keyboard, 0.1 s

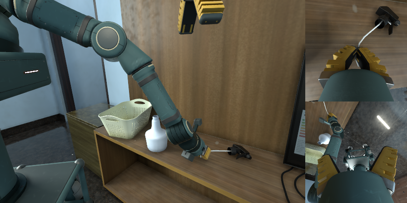R 85 -41 336, 0 100 0, 10 0 -100, 87. L 175 382 545, 53 73 43, 66 -3 -75, 0. Camera 411, -2 28 96, 100 6 0

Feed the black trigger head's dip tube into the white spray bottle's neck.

L> a10 s1
